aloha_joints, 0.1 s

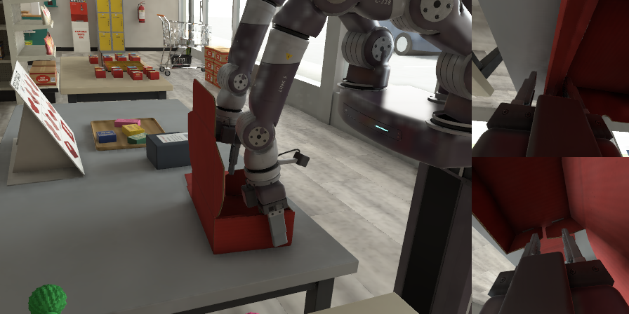R joints -10 35 29 96 -5 14 -72, 456 -125 83, 12 0 -99, 99 -7 12, 46. L joints -10 49 22 93 6 30 6, 391 117 36, -24 -1 -97, 3 -100 0, 54. Torso joints 755. Base. Camera 659 834 472, -23 -91 -34, -97 23 4
[-0.177, 0.850, 0.383, 1.622, 0.108, 0.526, 0.107, 0.57, -0.171, 0.608, 0.510, 1.668, -0.079, 0.240, -1.252, 0.49, 0.755, 0.000, 0.000, 0.000]

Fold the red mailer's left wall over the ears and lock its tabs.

[-0.177, 0.850, 0.384, 1.621, 0.105, 0.521, 0.109, 0.57, -0.170, 0.623, 0.520, 1.662, -0.082, 0.213, -1.251, 0.49, 0.754, 0.000, 0.000, 0.000]
